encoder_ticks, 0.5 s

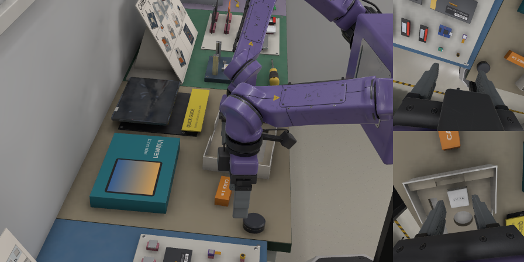R joints 130 12 46 106 109 62 -24, 440 -39 70, 0 0 -100, 96 -28 0, 51. L joints 153 44 23 101 -27 -86 47, 496 322 182, 0 0 -100, -6 -100 0, 74. Torso joints 680. Base. Camera 675 1182 919, -9 -83 -55, -100 9 3
3523,2184,2573,3256,3293,2758,1772,51,3785,2551,2307,3200,1741,1072,2580,74,680,0,0,2048

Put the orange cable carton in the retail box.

3447,1977,2641,2956,3348,2892,1697,56,3786,2551,2307,3202,1741,1072,2581,74,681,0,0,2048
